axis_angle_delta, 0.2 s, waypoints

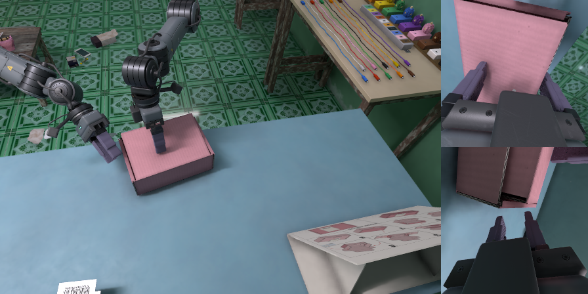R 540 -147 87, 77 33 -55, 40 41 82, 36. L 531 -20 105, 17 1 -99, -98 -5 -17, 94. Base. Camera 1069 -79 748, -54 27 -79, 38 92 6

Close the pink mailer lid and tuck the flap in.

right position: 0.2 -0.7 2.2; rotation: 0.75 -0.29 -0.60 4.2
left position: -1.3 0.0 -0.4; rotation: 0.09 -0.98 0.20 2.5
base: 0.0 0.0 0.0
